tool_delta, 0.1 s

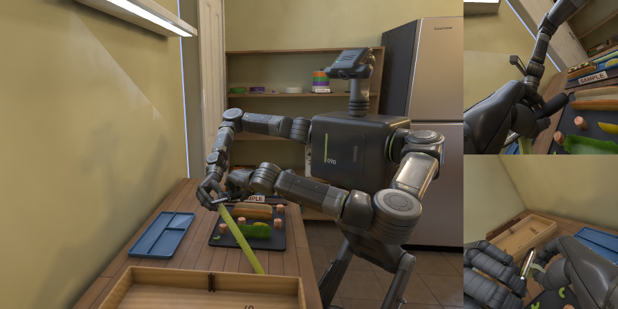R -54 405 874, 47 49 -73, -84 1 -54, 7, tips 15 33 124, 24 55 125, 7 55 126, -10 43 56, -22 42 51. L 20 380 907, -22 86 45, 39 51 -77, 19, tips 17 -29 124, 21 -65 126, 4 -63 125, -12 -61 122, -24 -48 104. Base. Camera 1404, 0 26 97, 100 2 0

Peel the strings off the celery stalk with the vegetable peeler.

R501500500500500500493t503515495i499493497m499492496r500500500l500500500 L500500502500501499485t500472489i499512496m500507497r500504499l501500500 B500500500
